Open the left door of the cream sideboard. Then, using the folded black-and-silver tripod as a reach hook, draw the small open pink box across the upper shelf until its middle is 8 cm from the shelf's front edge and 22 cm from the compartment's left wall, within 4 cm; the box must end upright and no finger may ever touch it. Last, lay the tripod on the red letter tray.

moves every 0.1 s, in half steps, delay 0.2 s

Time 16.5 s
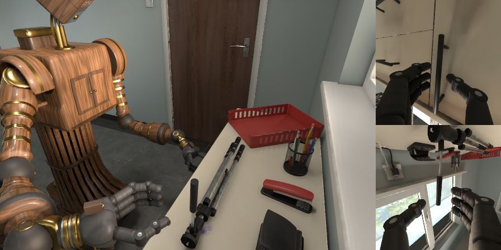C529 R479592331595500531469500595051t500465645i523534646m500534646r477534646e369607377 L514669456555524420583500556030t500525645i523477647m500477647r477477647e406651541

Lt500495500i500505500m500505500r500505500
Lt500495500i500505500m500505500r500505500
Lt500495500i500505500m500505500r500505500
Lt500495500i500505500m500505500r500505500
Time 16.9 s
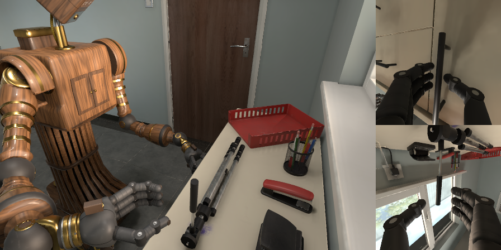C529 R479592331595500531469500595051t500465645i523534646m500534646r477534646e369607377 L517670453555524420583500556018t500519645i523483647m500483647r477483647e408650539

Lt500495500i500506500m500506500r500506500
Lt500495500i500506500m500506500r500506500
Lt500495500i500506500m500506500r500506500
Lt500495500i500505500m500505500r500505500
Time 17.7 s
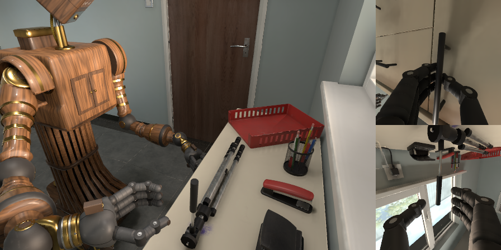C529 R479592331595500531469500595051t500465645i523534646m500534646r477534646e369607377 L516670453555524420583500556000t500509645i523494648m500494648r477495647e408650539

L494500504500502500500
L487500508500504500500t500488493i500507497m500509496r500504498
L479498514500508500500t500485492i500508496m500511495r500504498
L467500523502514501500t500482489i500510495m500512494r500504497
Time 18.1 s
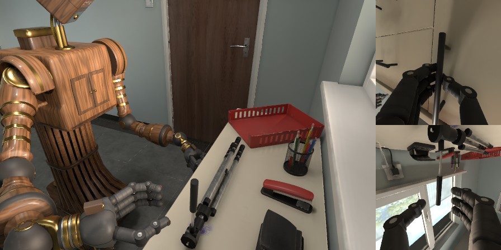C529 R479592331595500531469500595051t500465645i523534646m500534646r477534646e369607377 L516670453554523419583500556000t500507644i523495646m500494647r477501644e408650539

L451500535502520501500t500480488i500511495m500513494r500504498
L436500549500524500500t500477486i500512494m500515493r500504498
L426500560501530498500t500477485i500513493m500515492r500504498
L422500567501532498500t500477485i500513493m500517492r500504498
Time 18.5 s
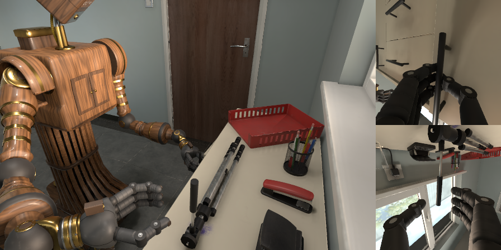C529 R479593330595500531469500595051t500465645i523534646m500534646r477534646e369607377 L508670458544524414589501546000t500506643i523496646m500494647r477505642e406651544

L426500575500532500500i500511495
L431500579500532500500t500482488i500507497r500501500
L436500582501530498500t500482488i500507497r500501500
L441500586501528498500
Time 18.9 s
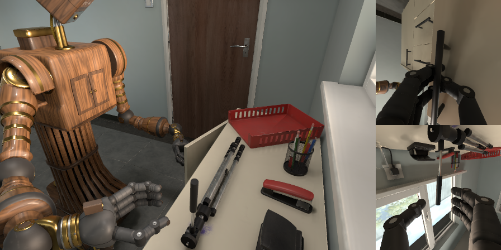C529 R479592331595500531469500595051t500465645i523534646m500534646r477534646e369607377 L491670472524524406597501524000t500500641i523503643m500490648r477509640e401653562

L447500588500526500500t500483489
L450500591500524500500m500522490r500501500
L455500595500520500500i500508496
L460500598500516500500r500502499
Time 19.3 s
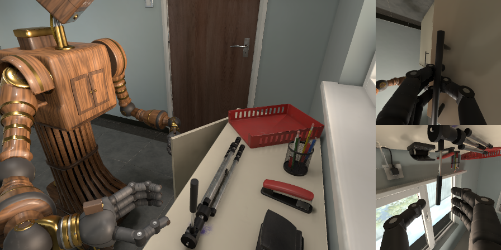C529 R479592331595500531469500595051t500465645i523534646m500534646r477534646e369607377 L478670490505524403600500505000t500499640i523503643m500490648r477509640e399649583

L466500600499512497500t500483489r500502499
L472500600501510498500
L478500602500510500500
L482500603500510500500
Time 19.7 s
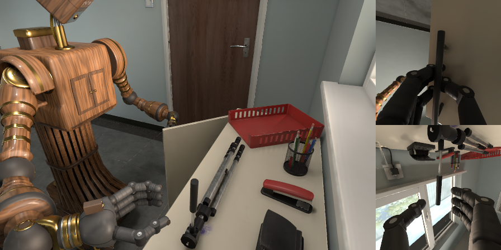C529 R479592331595500531469500595051t500465645i523534646m500534646r477534646e369607377 L469670511495524403600500494000t500499641i523504643m500490648r477508640e399639606

L488500603500510500500t500482488
L492500604500510500500i500506497
L498500604500508500500
L502502604500506500500r500501500
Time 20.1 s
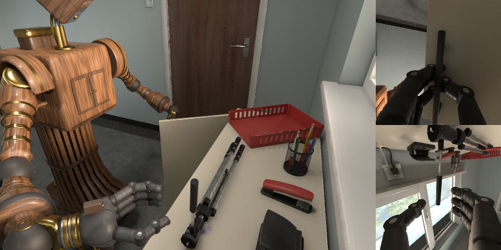C529 R479592331595500531469500595051t500465645i523534646m500534646r477534646e369607377 L465670533487524404599500487000t500499641i523505643m500490648r477509640e403622624

L509502604
L513500605
L519500603501498498500i500505497m500523490r500501500
L525502600501492498500
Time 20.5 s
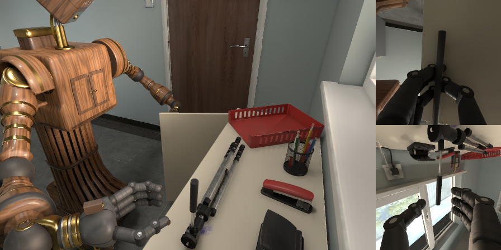C529 R479592331595500531469500595051t500465645i523534646m500534646r477534646e369607377 L466670556484524404599500483000t500499641i523506642m500490648r477510640e409608634

L529502600500486500500i500506497
L533502599500480500500
L538502596500474500500t500480486i500507496m500522491
L540502591500470500500
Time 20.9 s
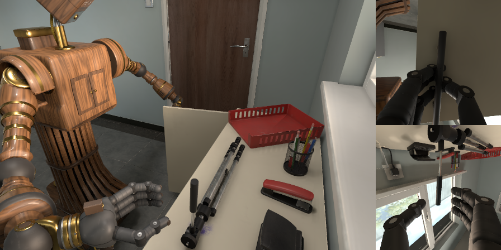C529 R479592331595500531469500595051t500465645i523534646m500534646r477534646e369607377 L472670577489524403599500489000t500501642i523505643m500491648r477511640e413600637

L533502574500474500500
L523502554500480500500i500505497
L509502530500486500500i500504498m500521490
hold
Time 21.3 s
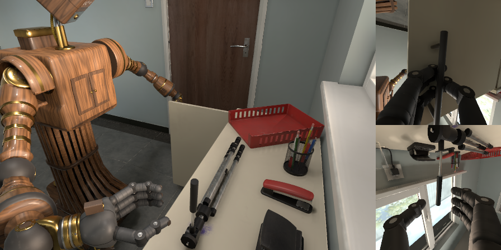C529 R479593331595500531469500595051t500465645i523534646m500534646r477534646e369607377 L481670594506524403600500507000t500502642i523507642m500492648r477511640e414599637

hold
hold
R515494507501500496500t500505500i500495500m500495500r500495500 L493502508t500489494i500502499m500511496
R531492514502502492500 L494502511t500501500i500501500m500501500
R548492520502502492500 L496502511t500502500i500499500m500499500r500498500
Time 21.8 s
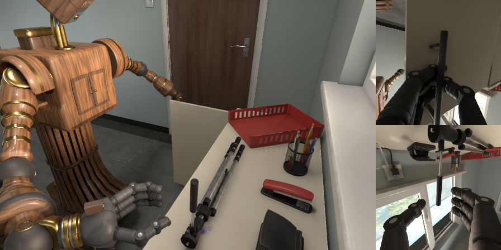C529 R479593331595500531469500595051t500465645i523534646m500534646r477534646e369607377 L482670596510524403599500510000t500502642i523507642m500492648r477511640e414599637

R558492523502500494500t500505500i500495500m500495500r500495500 L494500513t500502500i500497500m500497500r500497501
R549492518t500505500i500495500m500495500r500495500 L495500509t500501499i500496500m500495500r500495501
R538496512t500505500 L498502508t500504499i500487502m500491500r500486503
R523498505t500505500i500496500m500496500r500496500 Lt500515499i500483502m500483499r500477504
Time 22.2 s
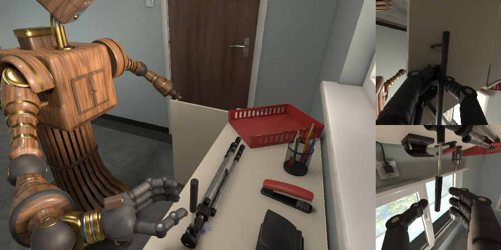C529 R490591335595495530470500595041t500470645i523529646m500529646r477529646e378606380 L482670598511524403599500511000t500508644i523506642m500492648r477509640e414599637

R513496504t500505500i500496500m500496500r500496500 L498500508t500527499i500472503m500476497r500468505
R506498502t500505500i500496500m500496500r500496500 L498500518t500534499i500470503m500468496r500467504
R502500501t500504500i500496500m500496500r500496500 L500500534t500531500i500468502m500471498r500467502
Rt500504500i500496500m500496500r500496500 L492504550502500501500t500521501i500474501m500481501r500473501
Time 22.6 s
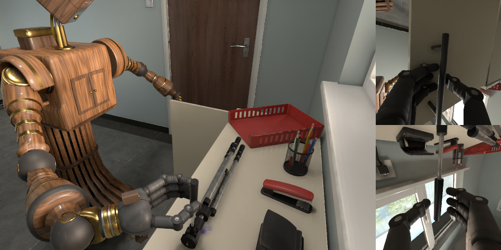C529 R496591336595495530470500595030t500475645i523523646m500523646r477523646e383604382 L482670599511524403599500511026t500521644i523488645m500477647r477488644e414599637

Rt500504500i500496500m500496500r500496500 L481512559503500503500t500511501i500482500m500492502
Rt500504500i500496500m500496500r500496500 L451532541506498508500
R501498503t500504500i500496500m500496500r500496500 L424548515509496511500
Rt500504500i500499500m500496500r500496500 L409552496512496514500
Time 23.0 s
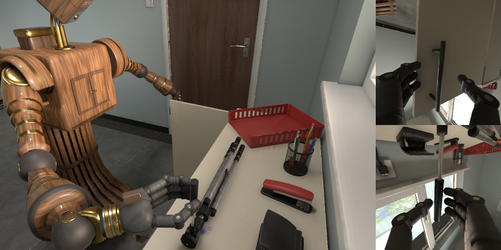C529 R496591336595495530470500595021t500480645i523519646m500519646r477519646e383604382 L480672609511525404599501511083t500550645i523455647m500450646r477453647e415602635

Rt500499500i500501500m500496500r500496500 L409552483512496514500
R500500500m500496500r500496500 L410552471510498514500
R496498499m500501500r500496500 L411550463509498511500
R498498499m500501500r500496500 L417548452510498509500
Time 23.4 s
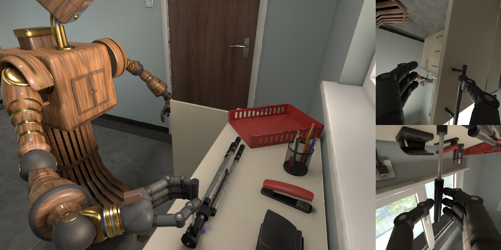C529 R497591336595495530470500595015t500482645i523518647m500515647r477514646e383604382 L462683609511534406598510515084t500551645i523451647m500450647r477451647e406598639

R504500499r500496500 L425546440510496507500
Rr500498500 L437542427510496503500
Rt500510496i500495498m500494498r500496498 L449538416508496501500
R499498502t500521491i500489496m500488496r500491496 L463530406509496499500
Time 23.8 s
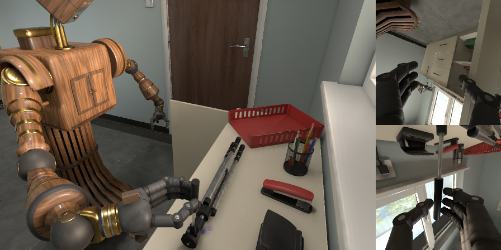C529 R496591336595495530470500595017t500481645i523518647m500515647r477510647e383604382 L444694599510541409597516518084t500551645i523451647m500450647r477451647e397596641

Rt500528486i500485495m500485494r500487494 L477522400509496497500
Rr500486493 L496514396508496494500
Ri500486495m500486494r500485493 L508508402507496492500
R498500499 L509502440
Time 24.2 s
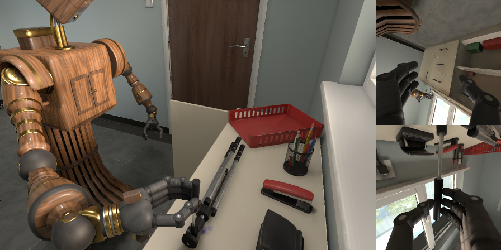C529 R496591336595495530470500595011t500484644i523516646m500513646r477509646e384604382 L435701579514546412596514523084t500551645i523451647m500450647r477451647e387599639

L504500480
hold
hold
hold
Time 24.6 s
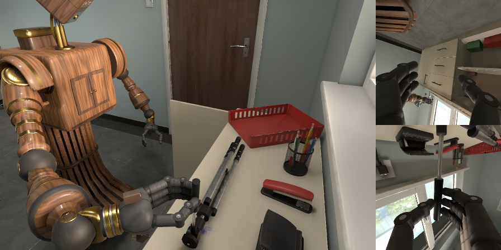C529 R496591337595495530470500595010t500485644i523516646m500512646r477509646e383604382 L437702565517548414596509525084t500551645i523451647m500450647r477451647e382605636

hold
L499498502
hold
hold
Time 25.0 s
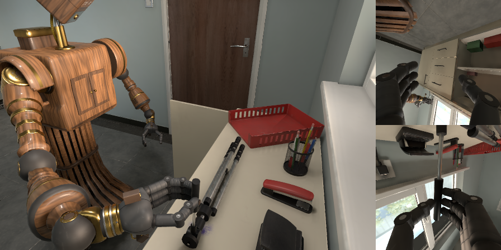C529 R496591336595495530470500595010t500485644i523516646m500512646r477509646e384604382 L437702565517548414596509525084t500551645i523451647m500450647r477451647e382605636

R501500503
R500500500 L501500498
hold
R496494501500502500500 L509496478501498496500
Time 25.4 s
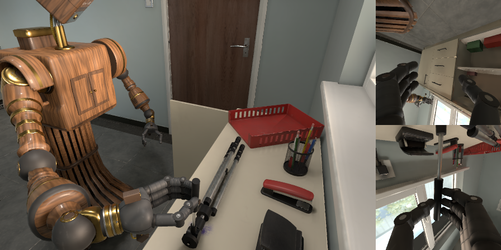C529 R496591337595495530470500595010t500485644i523515646m500512646r477509646e384604382 L437702565517548414596509525084t500551645i523451647m500450647r477451647e382604637

R489486507497504501500 L528492438502496492500
R479474519495506503500 L546486414504496489500
R469460530492508504500 L557480413505494485500
R462450540491510503500 L564472420504492482500
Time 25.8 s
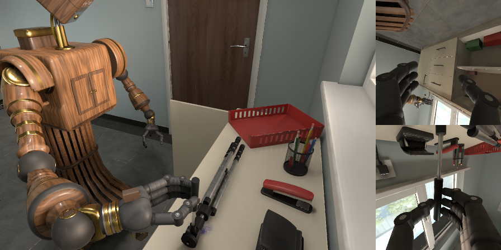C529 R496590337596496529471501596010t500485644i523515646m500512646r477509646e382606382 L440702559520549415596506526084t500551645i523451647m500450647r477451647e380607635

R463440551490512505500 L569468428504492482500
R467440559489514507500 L576468434501490484500
R468438561487514506500 L580466440501490484500
R469438564487514506500 L581464444502490482500
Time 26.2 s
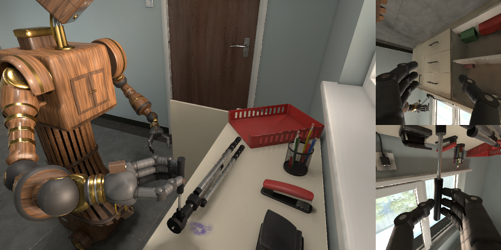C529 R488580345598501521479506598010t500485644i523515646m500512646r477509646e369614381 L454696541530548418595494530084t500551645i523451647m500450647r477451647e379618627

R470438566489514509500 L584462447502488482500
R472440567489514509500 L585462450502488482500
R477442566489514509500 L588464455504488482500
R481442567491514510500 L591464458504486482500
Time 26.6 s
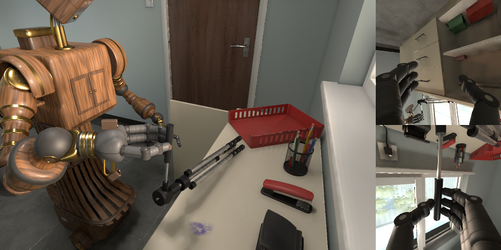C529 R481567358599508509490514598010t500485644i523515646m500512646r477509646e361615380 L473689528543544421590481538084t500551645i523451647m500450647r477451647e382629618

R486442571491516510500 L592464462504484482500
R489442572488516511500 L593464467504482482500
R492442571490516511500 L595464472504480482500
R496444572490516511500 L594462476502480482500
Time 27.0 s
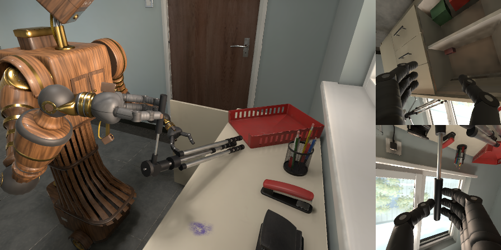C529 R477555373599516496500522598010t500485644i523515646m500512646r477509646e369615383 L493680519556539427583468546084t500551645i523451647m500450647r477451647e389639605

R502448572490516511500 L591460479502480482500
R506450571490516511500 L579464483501480484500
R510452568492514512500 L558472489500484487500
R513456565492514512500 L540480492501488492500
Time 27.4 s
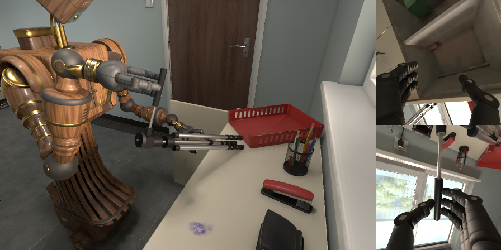C529 R476544388596523483510530595010t500485644i523515646m500512646r477509646e396613398 L514672513571531437570457557084t500551645i523451647m500450647r477451647e398647591

R514460561493514510500 L520488496500494494500
R514464555494512511500
R512472542495510509500 L499500502500500500500
R510482528496506505500
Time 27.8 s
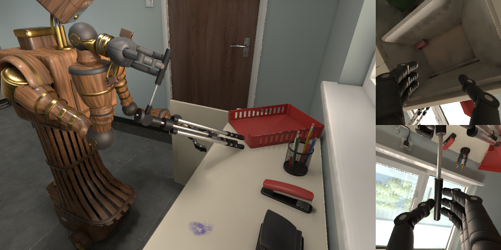C529 R478535402591529471517536592010t500485644i523515646m500512646r477509646e419603427 L524667511578526443561452563084t500551645i523451647m500450647r477451647e402649583

R505492512
hold
hold
hold
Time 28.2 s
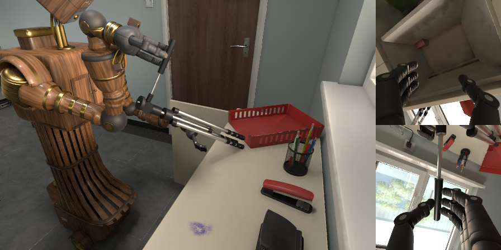C529 R480531409588533467520539590010t500485644i523515646m500512646r477509646e425596441 L524667511578526443561452563084t500551645i523451647m500450647r477451647e402649583

Rt500524488i500485494m500485494 L499482485503504497500
L496462465504510493500
L494444446506514489500
L494432435506518487500
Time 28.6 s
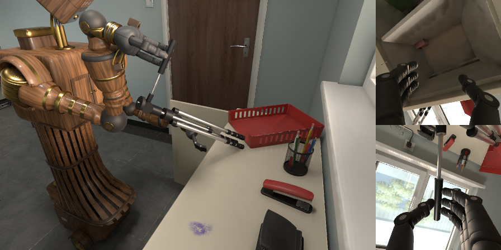C529 R480531409588533466520539590010t500485644i523515646m500512646r477509646e425596441 L524666510578525443561451562084t500551645i523451647m500450647r477451647e403649583

L491424430505520485500
L489424429505520485500
L488424431505522485500
L488424431505524483500
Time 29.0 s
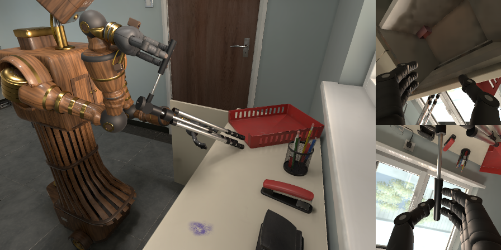C529 R480531408588533466520539590010t500484644i523515646m500512646r477509646e425596441 L523652496573521434563442552084t500551645i523451647m500450647r477451647e405651575

L491426430504524482500
L494426429504522482500
L494426427504522482500
L494426427505524483500
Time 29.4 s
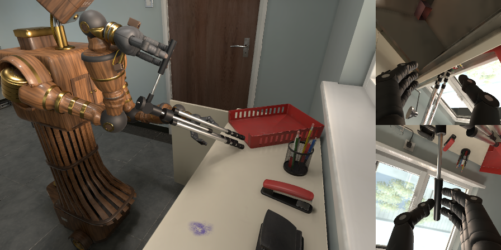C529 R480531408588533466520539590010t500484644i523515646m500512646r477509646e425596441 L520635481563515424563433539084t500551645i523451647m500450647r477451647e411651563

L494430427505524483500
R499496504 L493432424505524485500
L497442417504522487500
L507456408506518487500
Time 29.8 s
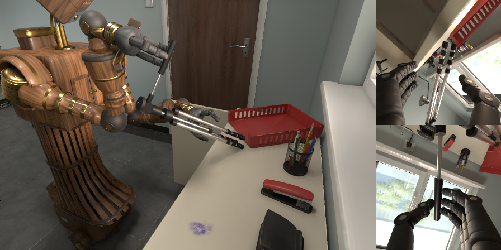C529 R480531409588533467519539590010t500484644i523515646m500512646r477509646e425596441 L519620464551511415559423525084t500551645i523451647m500450647r477451647e419649548

L517474402505512491500
L526488405501506496500
R497498501 L529500417
R497498501 L528506431
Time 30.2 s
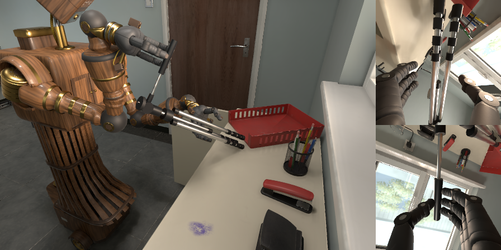C529 R480531408588533466520539590010t500484644i523515646m500512646r477509646e425596441 L520610444540510409554417515084t500551645i523451647m500450647r477451647e427642530

R497498501 L524506445
R499496504 L520504456
L515502467
L510502476
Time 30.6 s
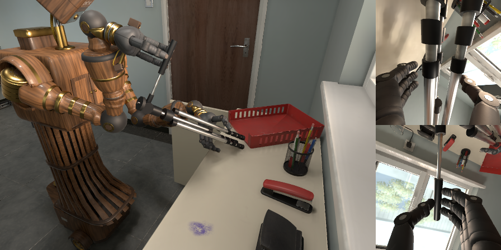C529 R480531408588533467520539590010t500484644i523515646m500512646r477509646e425596441 L526611428539509408554417514084t500551645i523451647m500450647r477451647e433634519

L504502487
hold
L499498502
hold
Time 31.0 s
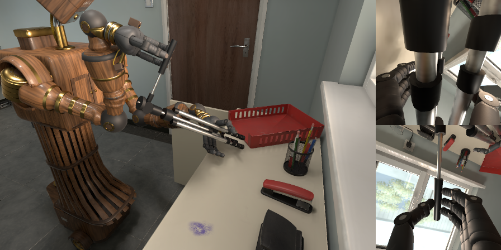C529 R480531408588533467520539590010t500484644i523515646m500512646r477509646e425596441 L529611422539510408554417514084t500551645i523451647m500450647r477451647e435631516

Lt500499500
R497498501 Lt500485504i500505503m500505503r500505503
L499498502t500463506i500518507m500516507r500518507
L499500502t500441500i500534507m500529508r500534507
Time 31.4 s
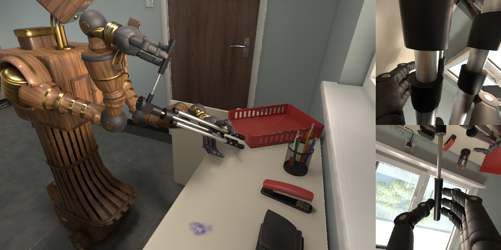C529 R480531408588533466520539590010t500484644i523515646m500512646r477509646e425596441 L529611422539510408554417514083t500551645i523451647m500450647r477451647e435631516

Lt500427485i500531506m500532506r500531506
Lt500437479
R502498501i500485493m500485493r500487494 Lt500449477
R501502498499502502500t500516491i500493498m500490496r500494498 Lt500455480m500515499r500519499
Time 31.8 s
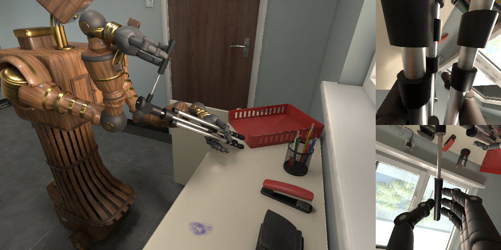C529 R480531408588533466520539590010t500484644i523515646m500512646r477509646e425596441 L529609422539509408554417515022t500511652i523473656m500471656r477473656e436631516

L499508496t500450478i500544488m500544488r500557483
Lt500464486i500583433m500584434r500589426
Ri500498500m500487495r500498500 L500504500t500473484i500564379m500565379r500564374
Lt500476483i500524371m500524370r500521367
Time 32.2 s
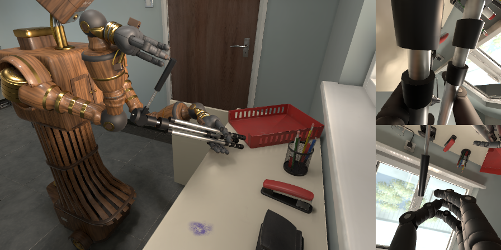C529 R480531408588533466520539590000t500498639i523501641m500509645r477495640e425596442 L529611422540510409551415513027t500516655i523472657m500472657r477469657e435631515

R500498500t500511492 Lt500474486i500494392m500495388r500492387
Rm500487495r500499500 Lt500466485i500482425m500484408r500479416
Rt500505495i500502501m500488496r500501501 Lt500470486i500479435m500480426r500476427
Rt500501498i500504502m500491497r500503502 Li500479433m500476430r500476427
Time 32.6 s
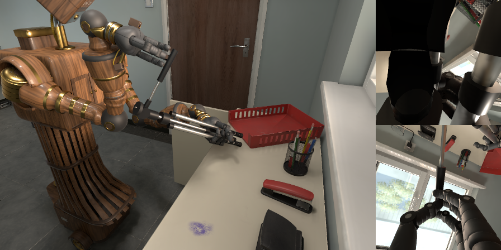C529 R480531408588533466520539590000t500500638i523499640m500511646r477493640e425596442 L529612422540511409553416513000t500522648i523522584m500524590r477521588e435631515

Rt500498500i500505503m500492498r500504503 L497492503t500474489i500475435m500474433r500475431
R499502496t500491503i500510504m500499499r500511504 L498492499t500474490i500476434m500472434r500476430
Rt500479507i500515505m500510501r500522505 Lt500473489i500474437m500474436r500472433
Rt500471507i500521505m500515501r500526504 L496490499t500468486i500475439m500474435r500473434
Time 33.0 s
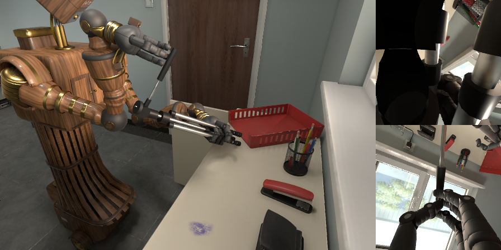C529 R480530409588533466520539590000t500500637i523500641m500511646r477495642e425596442 L529612422541512410553416513000t500514641i523519579m500518581r477517582e434631515

Rt500476505i500519504m500516500r500518502 Lt500470488i500472439m500475437r500474433
R500500500i500521502m500511499r500514500 Lt500472489i500476439m500473440r500472437
Rt500493501i500519502r500508500 Lt500474491i500472441m500472439
R499498502t500498501i500516501m500502499 L498496506t500475491i500472442m500473439r500473437
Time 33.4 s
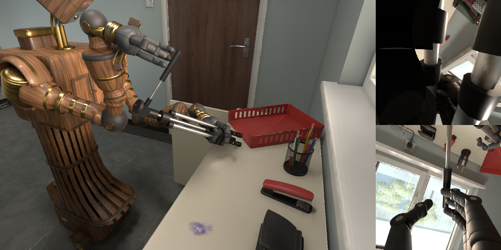C529 R480531408588533466520540590032t500476644i523516645m500526648r477519647e425596441 L529612422540511409553416513000t500508638i523517578m500517579r477515580e434631515

R499498504501498498500i500511500m500498499 L501498504t500476492i500474440m500472441r500472440
R482492511498496493500i500507500m500497500 L501498503t500476492i500473442m500474439r500473438
R461484517497494489500i500503500 L499496502i500474441m500472441r500472440
R448466525496490480500t500501500i500495500 L499486508503500505500i500473443m500474440r500473438
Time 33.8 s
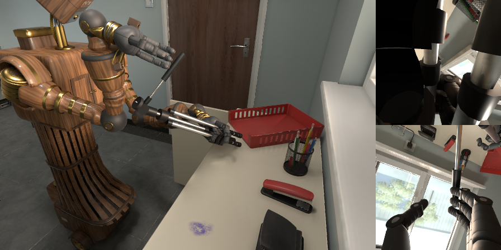C529 R479530408588533466520539590043t500470645i523533646m500531646r477526647e425596441 L529611422539509409553416514000t500509641i523516578m500515578r477514579e434631516

R444450530496484473500i500492500m500498500 L498474518504498506500i500474441m500472441r500472440
R451446535497480472500i500492500 L496472539510496507500i500473443m500474440r500473438
R459448537498476474500 L492480556515494511500t500472489i500474441m500472441r500472440
R462454547499472477500 L495492576518488516500t500473490i500473443m500474440r500473438
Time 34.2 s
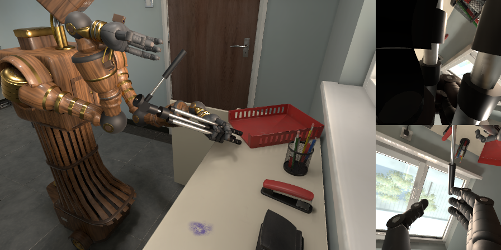C529 R469522414595516474518539590040t500471645i523531647m500528647r477527647e424597437 L529608425540512409553416513000t500511642i523516578m500515578r477514579e435632517

R461464557500468479500 L496506591521484519500t500472489i500474441m500472441r500472440
R468486566504466487500 L492514596519480521500t500473490i500473443m500474440r500473438
R478512569508466496500 L490516596514476521500t500472489i500474441m500472441r500472440
R492544563510466507500 L487522594512476523500t500473490i500473443m500474440r500473438
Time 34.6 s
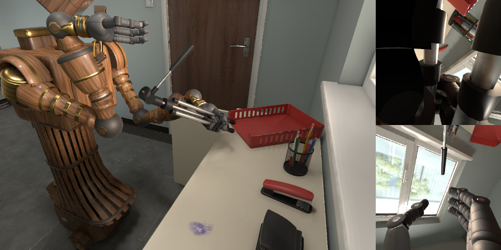C529 R461514424600501492507537593039t500471645i523527646m500527647r477527647e423596430 L528608440546527415560420507000t500511642i523516578m500515578r477514579e434635522

R506570552510468514500 L483524591507474523500t500472489i500474441m500472441r500472440
R514588542509470518500 L476528587501474523500t500473490i500473443m500474440r500473438
R514596536509472518500 L470532581496476524500t500472489i500474441m500472441r500472440
R511598531507474517500 L463540568490478526500t500473490i500473443m500474440r500473438
